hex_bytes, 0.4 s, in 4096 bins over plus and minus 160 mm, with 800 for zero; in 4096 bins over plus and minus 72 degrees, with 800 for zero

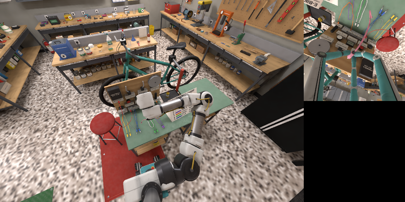R -88 648 473, -18 81 56, -95 0 -31, 5, tips 0 -19 198, 3 1 200, -4 1 200. Base. Camera 1167, -1 80 59, 100 1 0

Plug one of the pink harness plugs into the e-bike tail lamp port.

8AD953AE27F781580AE5A8007B88238598338347A983383E800800800
